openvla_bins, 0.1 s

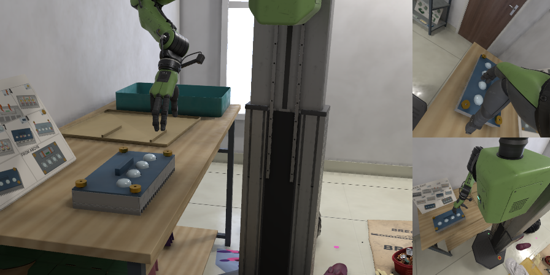R -109 -50 1224, -1 93 36, -28 35 -89, 96, tips 15 -12 123, 24 106 124, 6 106 125, -10 40 66. Base. Camera 461, 2 -96 -28

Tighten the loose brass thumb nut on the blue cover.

128 121 126 128 129 128 255 128 128 128 128 128 128 128 128 128 128 128 128 128 128 128
